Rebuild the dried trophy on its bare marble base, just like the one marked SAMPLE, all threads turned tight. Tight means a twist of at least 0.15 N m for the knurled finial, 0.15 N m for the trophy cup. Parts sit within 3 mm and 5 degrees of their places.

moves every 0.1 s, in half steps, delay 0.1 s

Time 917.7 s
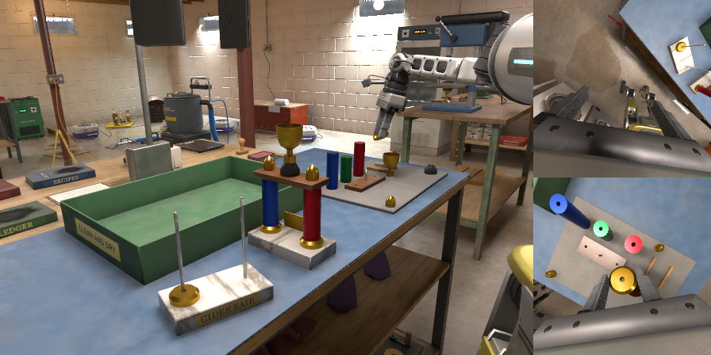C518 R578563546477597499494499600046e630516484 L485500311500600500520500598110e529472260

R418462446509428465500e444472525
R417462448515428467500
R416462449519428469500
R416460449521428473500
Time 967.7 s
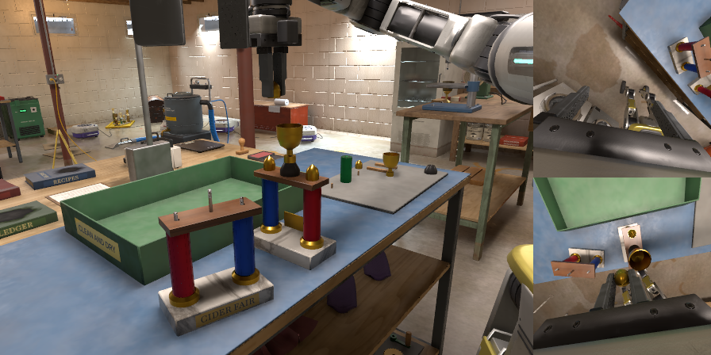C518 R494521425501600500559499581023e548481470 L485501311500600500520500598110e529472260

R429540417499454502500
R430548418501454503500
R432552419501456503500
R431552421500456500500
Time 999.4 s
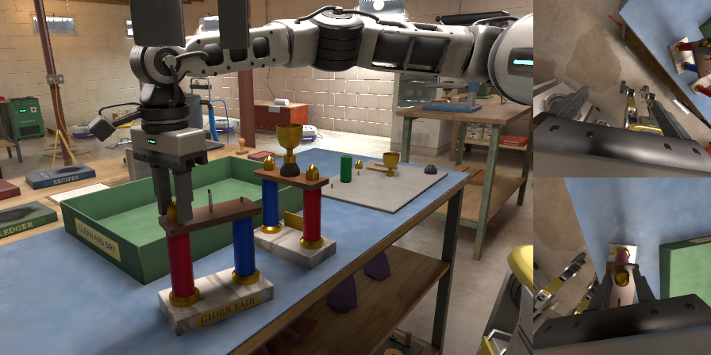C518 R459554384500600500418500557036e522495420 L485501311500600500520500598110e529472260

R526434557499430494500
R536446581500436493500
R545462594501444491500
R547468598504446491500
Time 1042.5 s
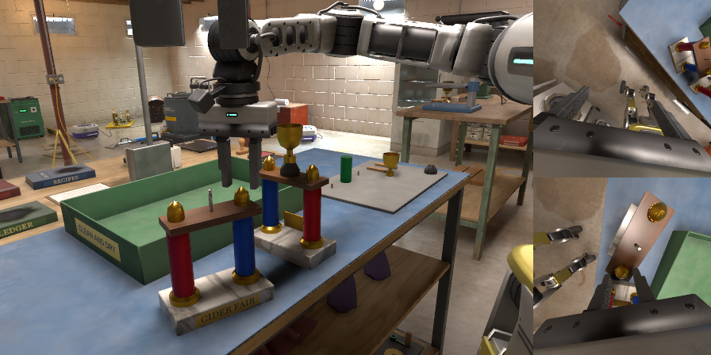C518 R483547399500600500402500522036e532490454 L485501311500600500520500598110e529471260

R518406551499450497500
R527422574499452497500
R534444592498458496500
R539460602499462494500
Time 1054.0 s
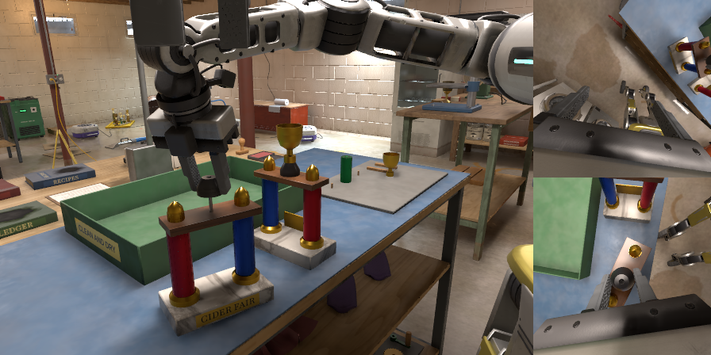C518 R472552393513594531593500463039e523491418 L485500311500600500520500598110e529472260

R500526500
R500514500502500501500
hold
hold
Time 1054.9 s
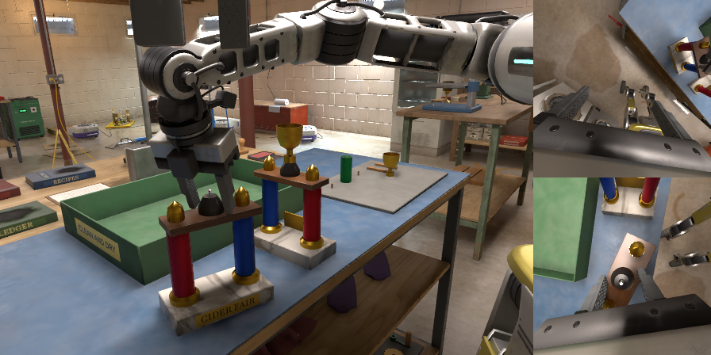C518 R472558393512594532593500463052e522494418 L485500311500600500520500598110e529472260

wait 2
R500468500
R502436504
R509416523497500501500
R520410545e520436552
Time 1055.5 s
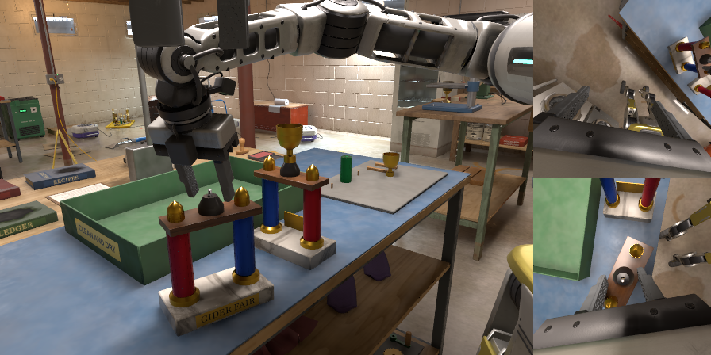C518 R472549393512594532593500463052e523488421 L485501311500600500520500598110e529472260

R528424573497500501500e529438581
R537446591496500502500e536450603
R540458600494500501500e544462606
R540460600494500501500e551470598
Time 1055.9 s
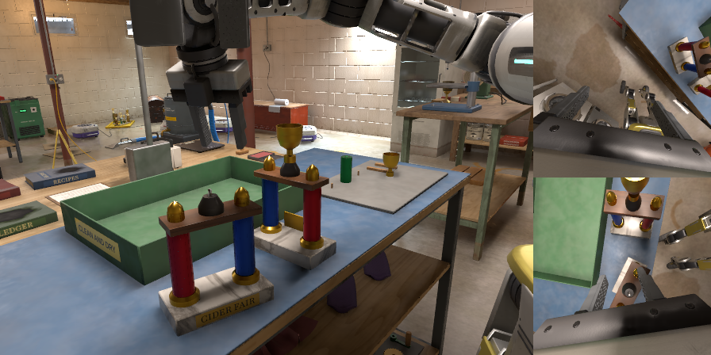C518 R478535408511595530593501463052e529478436 L485500311500600500520500598110e529471260

R542464602494500501500
R543468603
R545476604496500499500
R548484603494500501500
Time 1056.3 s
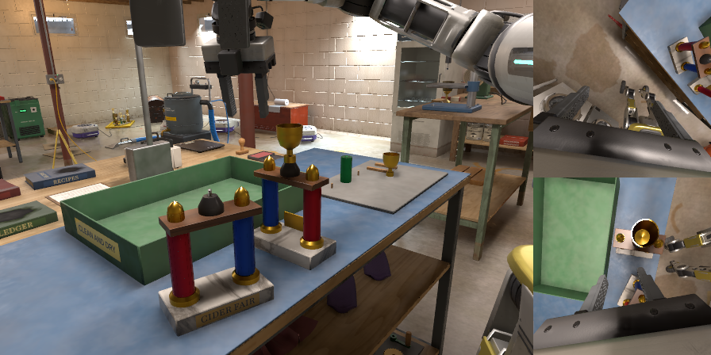C518 R487527430509596526593501463052e541473457 L485500311500600500520500598110e529472260

R549494605496500502500
R551502603496500502500e576512569
R554510601494500501500
R556518599494500501500
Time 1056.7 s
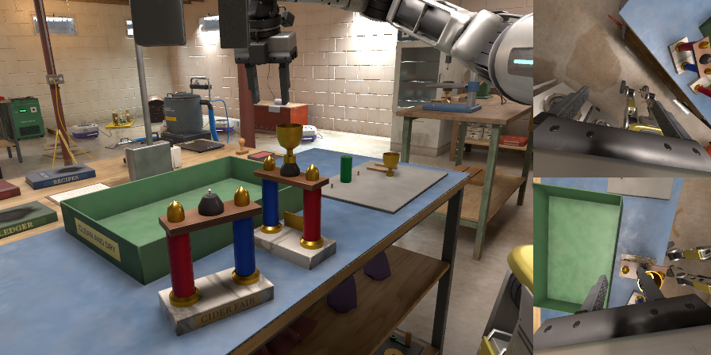C518 R498525453508597522593501464052e557475475 L485500311500600500520500598110e529471260

R557528597496502499500
R557534593496502502500
R559538591496500502500
R559540591496500502500
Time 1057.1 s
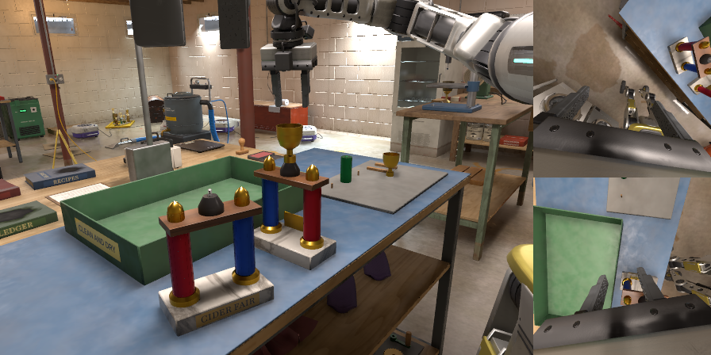C518 R510531475507598518593500463052e575484487 L485501311500600500520500598110e529471260

R560540590494500501500
R562540589
R566540587497500501500
R570540582496500502500
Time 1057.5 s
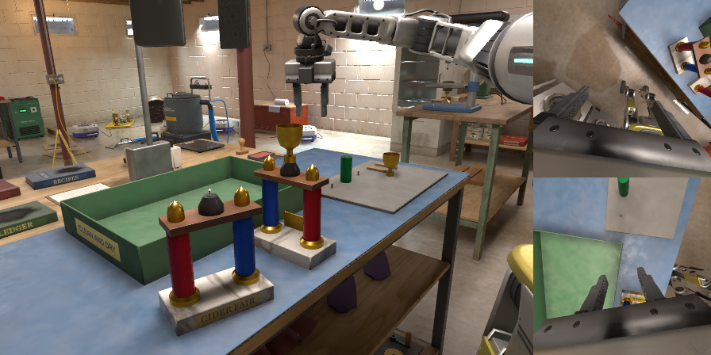C518 R526541497505599514593500463052e596498493 L485501311500600500520500598110e529471260

R572540579494500501500
R575540578494500501520
R579540576496500502500
R582540571496500502500e553548486
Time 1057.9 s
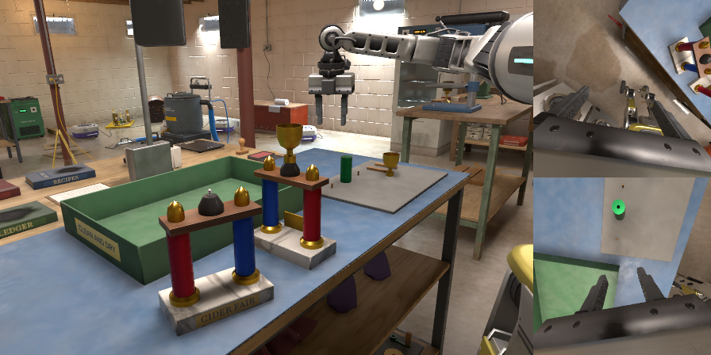C518 R540549513504599510593500463052e607506492 L485500311500600500520500598110e529471260

R584538568496500502500e546546486
R586538566496500502500e543540483
R588540566497500501500e535532485
R587540565497500501500e530526484
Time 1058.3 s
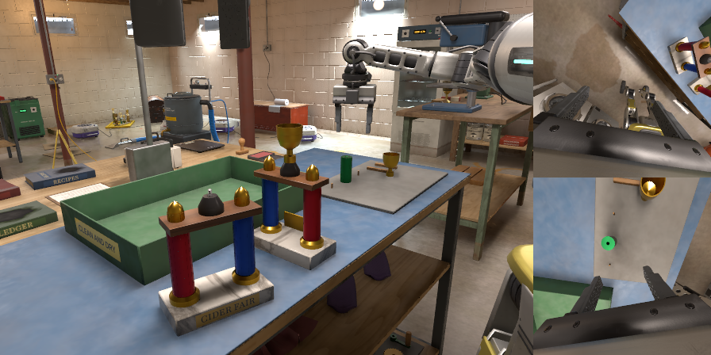C518 R561559530502600506593500463072e620517488 L485501311500600500520500598110e529472260

R587538565496500502500e522516489
R589538564494500501500e513512492
R588538563496500499500
R582538561497500501500
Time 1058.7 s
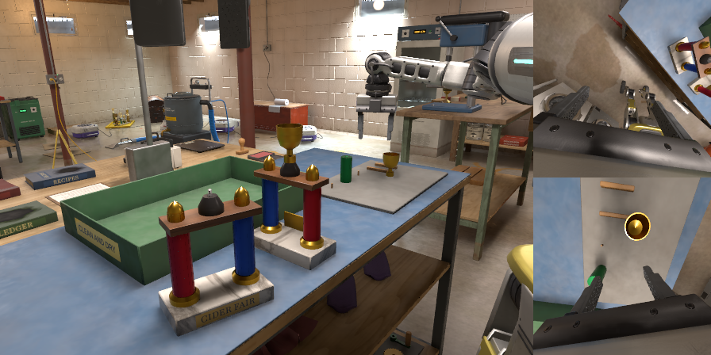C518 R581567544501600501593500463072e623520486 L485500311500600500520500598110e529471260

R560538546499500502500
R536536529
R514522515500500500500
R504506505
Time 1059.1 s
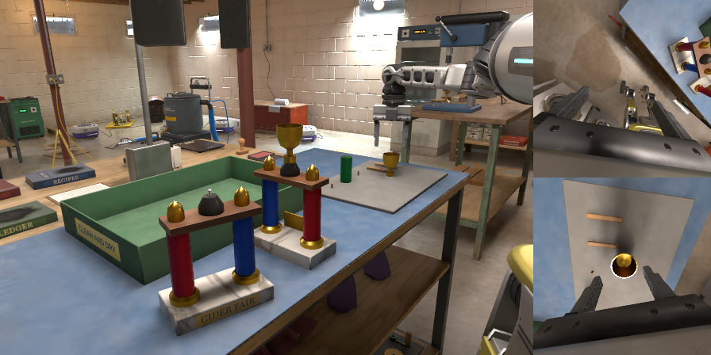C518 R593575553500600500593500463072e622518487 L485500311500600500520500598110e529471260

hold
hold
R501516498
R503534499
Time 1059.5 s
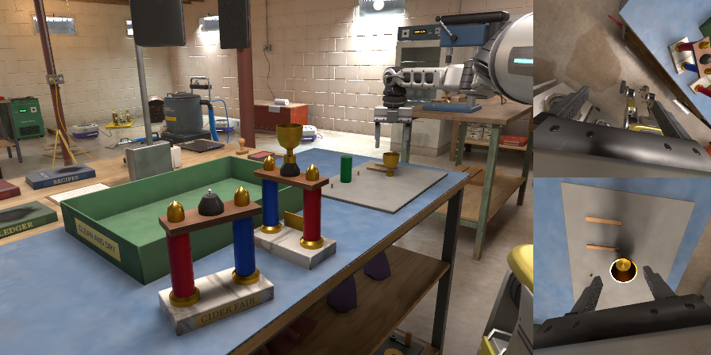C518 R593576553500600500593500463072e622518487 L485501311500600500520500598110e529471260

R503542499e497514498
R500540500
R500532500
R500522500
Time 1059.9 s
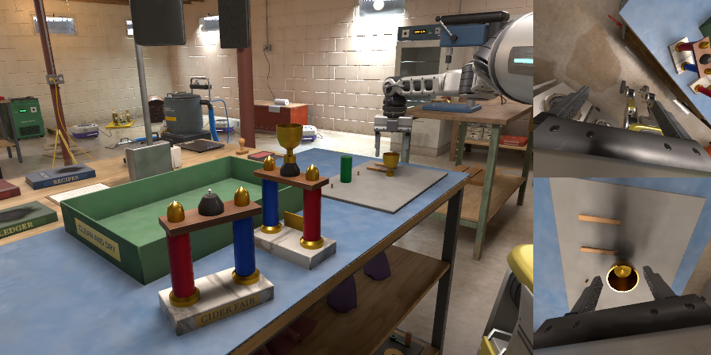C518 R593584553500600500593500463072e621520487 L485500311500600500520500598110e529471260

R500512500
hold
hold
R500498500500500500476
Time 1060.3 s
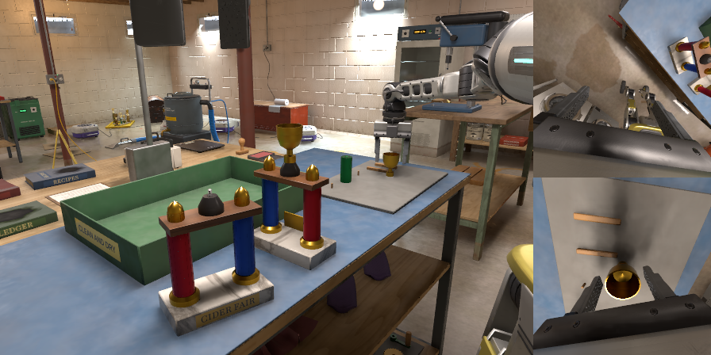C518 R593587553500600500593500463072e620521487 L485501311500600500520500598110e529471260

hold
R500500500
hold
R500496500
R498470499500498500496
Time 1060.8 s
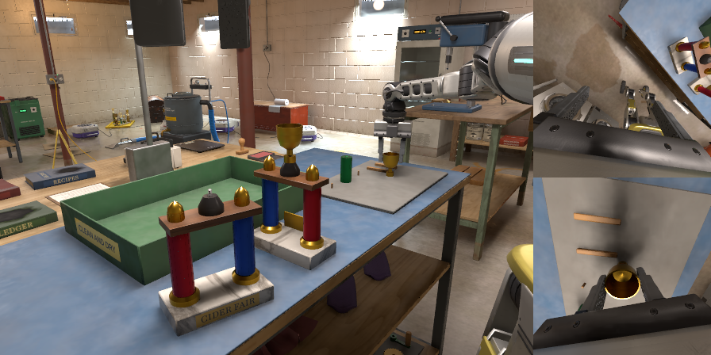C518 R593587553500600500593500463051e620521487 L485501311500600500520500598110e529471260

R493440495
R477416487500492500500e511490498
R458406476500486500500e504492501
R435420465500478500500e494492505
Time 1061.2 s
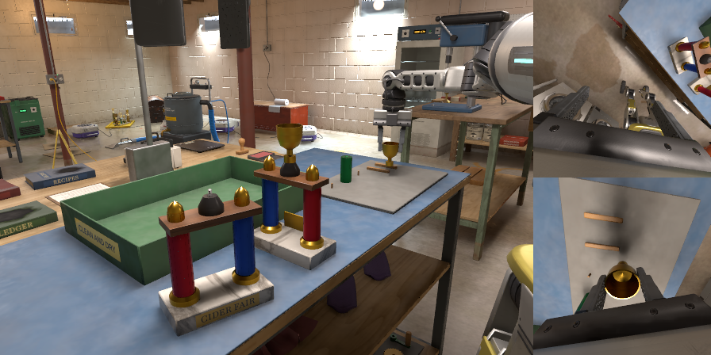C518 R590572551500600500595501468051e623518487 L485501311500600500520500598110e529472260

R415442454498472499500
R404458449498468499500
R399468445500466500500
R400472444500466500500
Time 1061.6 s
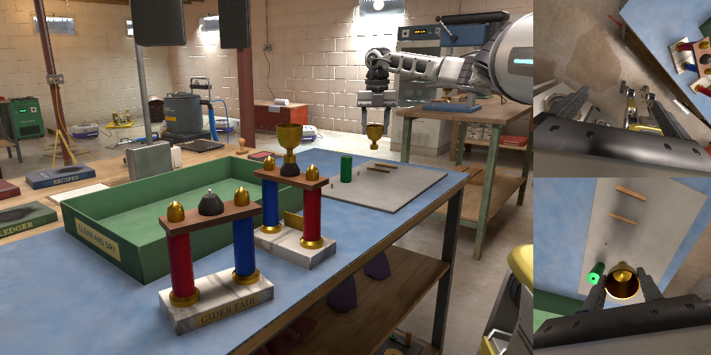C518 R571560541501600500599499489051e619514489 L485500311500600500520500598110e529471260

R400470444499468502500
R400470444499468502500
R402472445500466500500
R404470441500466500500
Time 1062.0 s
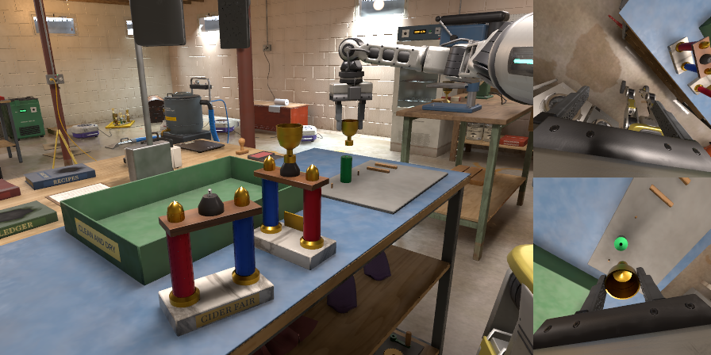C518 R549554528500600500599500514051e609507492 L485500311500600500520500598110e529471260

R406468435499466502500
R411468429499464502500
R416468425500464500500e442460499
R421468421500464500500e440454495
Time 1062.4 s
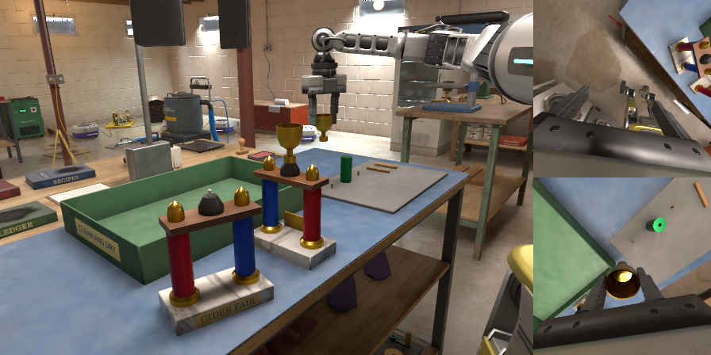C518 R531548516500600500593500537051e599501493 L485500311500600500520500598110e529471260

R426466417499464502500
R431468414499464502500
R434468409500464500500
R439468405500464500500
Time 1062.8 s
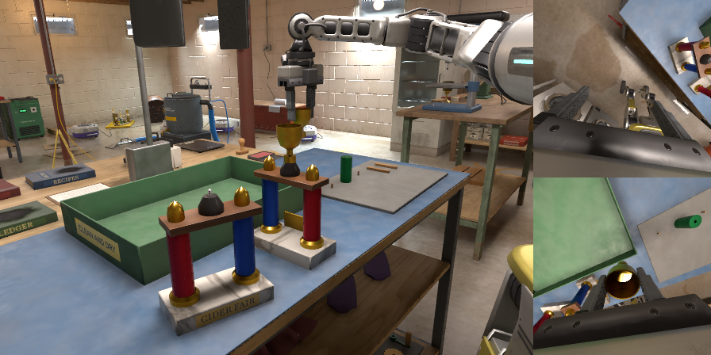C518 R513540495500600500577500564051e583490490 L485500311500600500520500598110e529472260

R443468403500464500500
R443468403499464502500e439464472
R444472401497464501500e438464467
R448474399498464499500
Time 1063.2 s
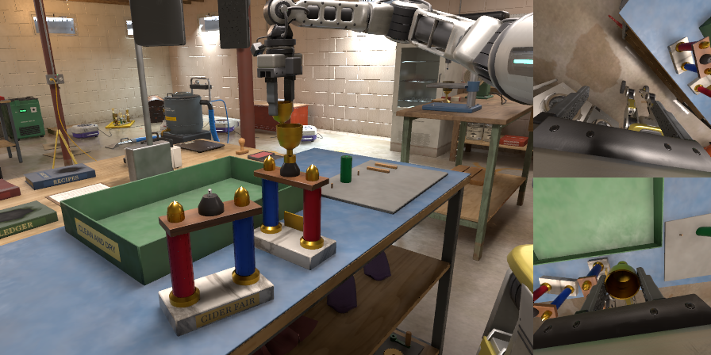C518 R501534476500600501559499580051e572485486 L485500311500600500520500598110e529471260

R449478397500464500500
R452482397500464500500
R456488394500464500500
R458492391499464502500e440482446
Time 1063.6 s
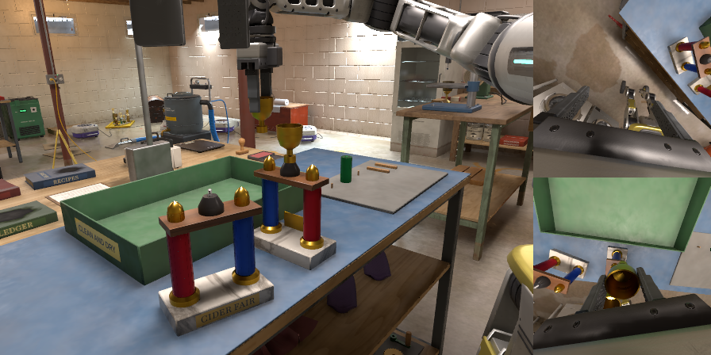C518 R489529450501600500532499595051e554479474 L485500311500600500520500598110e529472260

R460496390499464502500e442484440
R464502390500466500500e442490436
R468508388500466500500
R471508387499464502500
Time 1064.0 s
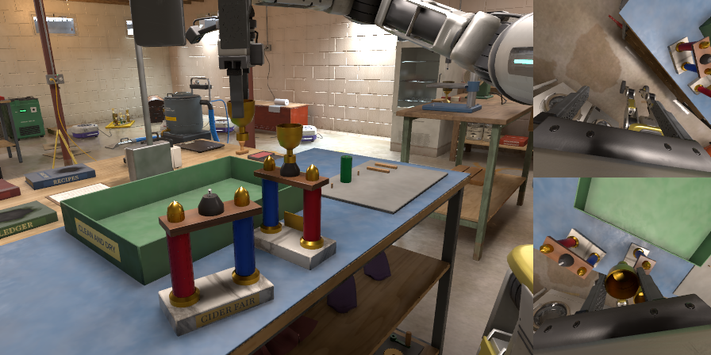C518 R481529425501600501505499600051e541476460 L485500311500600500520500598110e529471260

R471510387499464502500
R471512387500466500500
R472514393500468500500
R480520420499476502500
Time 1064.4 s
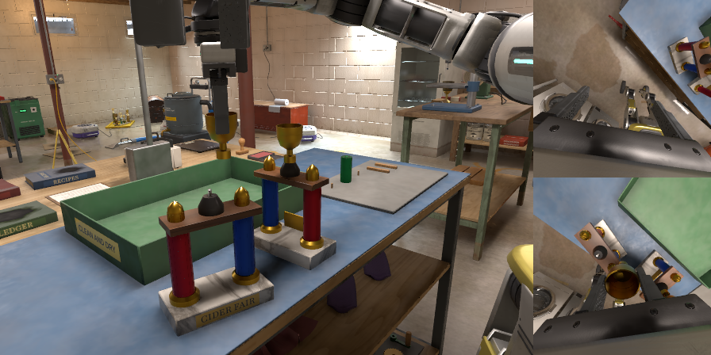C518 R475531403501600501481500598051e532478446 L485500311500600500520500598110e529471260

R488524450499484502500
R493516478
hold
R500500500
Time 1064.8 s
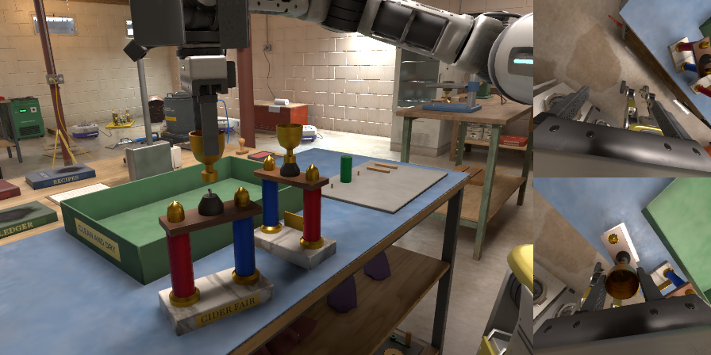C518 R472535391500600500468500595051e527481436 L485501311500600500520500598110e529471260

R502500501
R502502501
R501514503e502500504
R499526504e499506504
R499524502e498508503
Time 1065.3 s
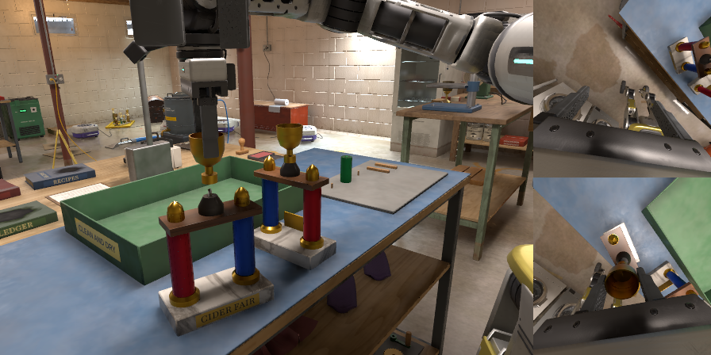C518 R472536391500600500468500595051e528482437 L485501311500600500520500598110e529472260

R500520500
R500510500
hold
R503502499
